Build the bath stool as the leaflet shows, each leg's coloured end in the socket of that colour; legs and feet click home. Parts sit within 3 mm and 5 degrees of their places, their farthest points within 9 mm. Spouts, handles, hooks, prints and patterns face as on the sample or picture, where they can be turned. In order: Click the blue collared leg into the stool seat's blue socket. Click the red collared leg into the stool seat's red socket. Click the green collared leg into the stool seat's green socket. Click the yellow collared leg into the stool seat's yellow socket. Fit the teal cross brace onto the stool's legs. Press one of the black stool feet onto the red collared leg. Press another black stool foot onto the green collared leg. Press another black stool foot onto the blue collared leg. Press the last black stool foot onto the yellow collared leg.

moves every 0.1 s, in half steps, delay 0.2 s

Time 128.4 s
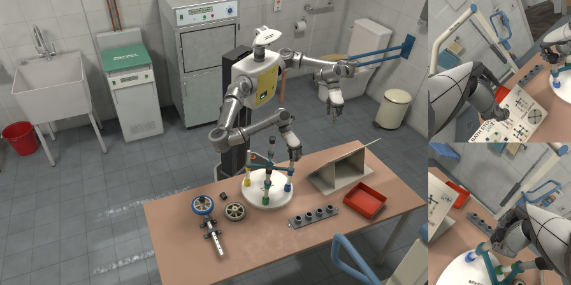C541 R589800555503600495549494413024t515530634i525569635m506572634r489565632e493765552 L640763590501600494486506599041t512489634i516410635m507453580r489456571e686745686

R498494502t504537484
R498492502t504537484
Rt504537484i498478491
Rt504537484
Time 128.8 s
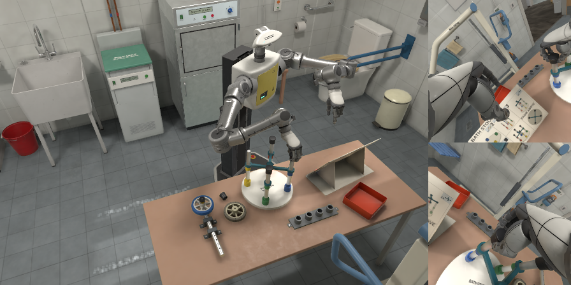C541 R589800555503600495549495413024t515530634i525569635m506572635r489565632e493765552 L641763589501600495486505599041t512489634i516410635m507453580r489456571e686745686

Rt504537484
Rt503529489i497483494m500490496
R501496504t501510498i498494499m500496499
R501498504t500499500i499500500m500501500
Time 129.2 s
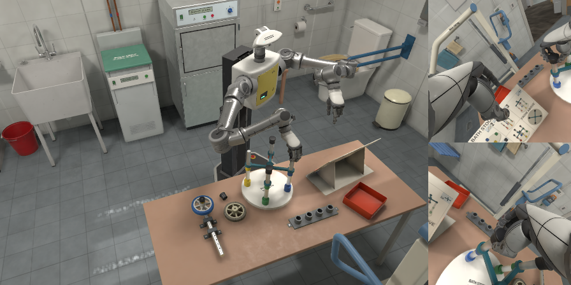C541 R589800555503600495549495413024t515531634i527569635m506572635r489565632e493764552 L641763589501600495486505599041t512489634i516410635m507453580r489456571e686745686

Ri500501500r500501500
Rm500501500r500502500
Rt500500499i500501500m500501500r500502500
Rt500498500i500503500m500503500r500504500
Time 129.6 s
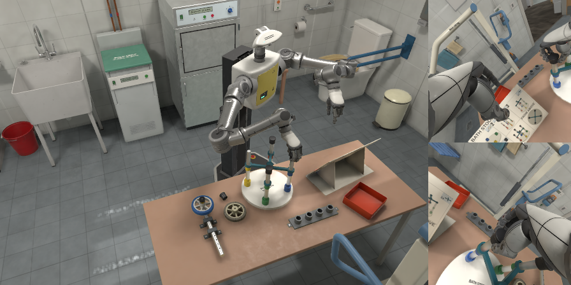C541 R589800555503600495549495413029t515528634i526571636m506575636r489567632e493764552 L641763590501600495486506599041t512489634i516410635m507453580r489456571e686745686

Rt499494500i499507500m500507500r500508500
Rt499491500i499509499m500509499r500511500
Rt498490500i499510500m500510500r500512500
Rt498490500i500511500m500510500r500513500
Rt499492500i500509500m500508500r500512500
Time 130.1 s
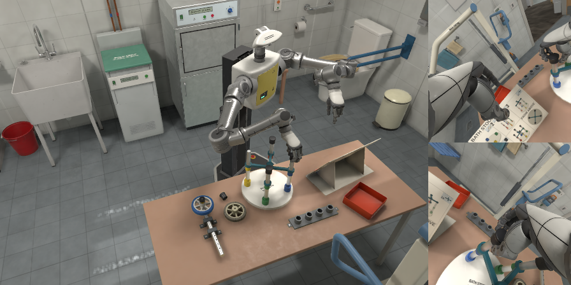C541 R589800555503600496549495413044t514521634i525579635m506583635r489577632e493765552 L641763590501600495486505599041t512489634i516410635m507453580r489456571e686745686

Rm500503500
hold
Rm500499500
Rm500499500
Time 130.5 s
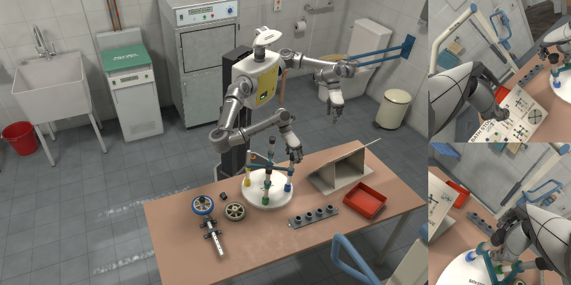C541 R589800555503600496549495413062t512512634i525590635m506591635r489590632e493765552 L641763590501600495486505599041t512489634i516410635m507453580r489456571e686745686

hold
R498490502
R498476502
R498456502e512488496
R501436504e519480493
R501430504e519472493
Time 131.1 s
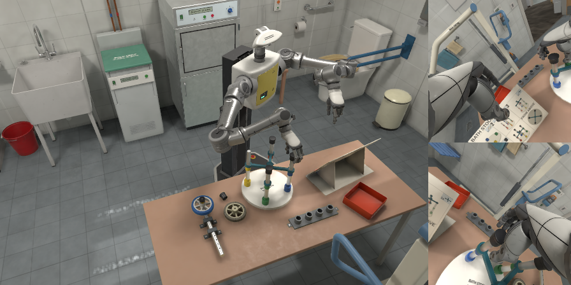C541 R589797555503600496549495413063t512511634i525590635m506590635r489590632e493763552 L641763590501600495486505599041t512489634i516410635m507453580r489456571e686745686

R501438504e517474493
R499452504e514480496
R501466504e514492496
R500476502e506488497
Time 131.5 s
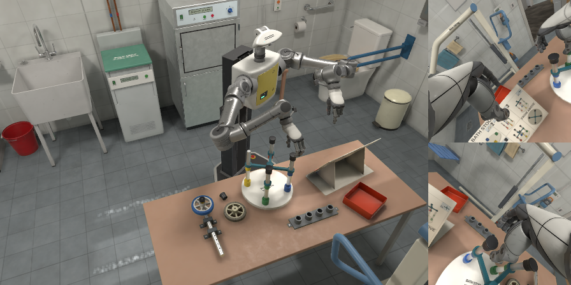C541 R589784555503600495549495413063t512511634i525590635m506590635r489590632e496757550 L641763590501600495486505599041t512489634i516410635m507453580r489456571e686745686

R500486502e504484499
Re500484500
hold
R499498504
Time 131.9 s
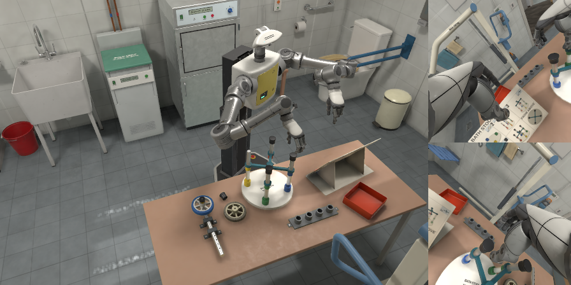C541 R589780555503600496549495413063t512511634i525590635m506590635r489590632e496754550 L641763590501600495486505599041t512489634i516410635m507453580r489456571e686745686

hold
hold
B498498498
B493493490
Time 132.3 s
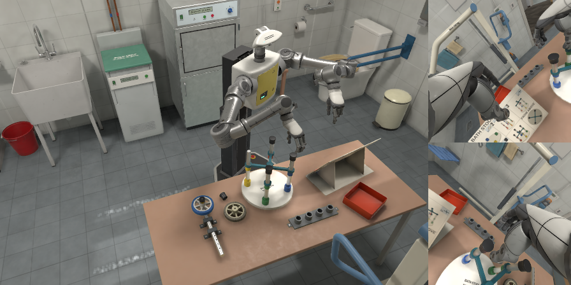C541 R589780555503600496549495413063t512511634i525590635m506590635r489590632e496754550 L641763590501600495486505599041t512489634i516410635m507453580r489456571e686745686

B485484480
R492496501500500500500 B476476469
B468468460
B461462450
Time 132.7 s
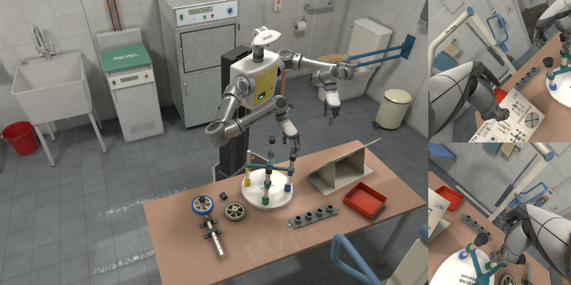C541 R575780553502600495545495411063t512511634i525590635m506590635r489590632e481754552 L629763585500600494491506599041t512489634i516410635m507453580r489456571e677745678

B456457444
B452454439
B450452436
B449452435
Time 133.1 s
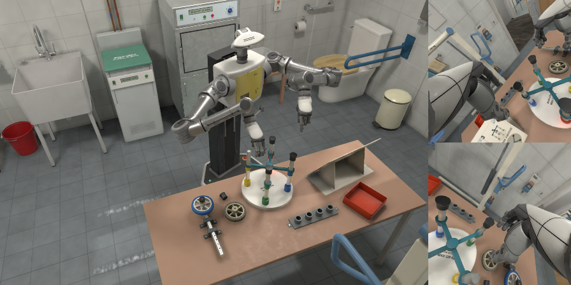C541 R526780549501600495531495405063t512511634i525590635m506590635r489590632e435754563 L584763573500600495506505600041t512489634i516410635m507453580r489456571e648745658

B450453437
B453455440
B458459445
B463464452
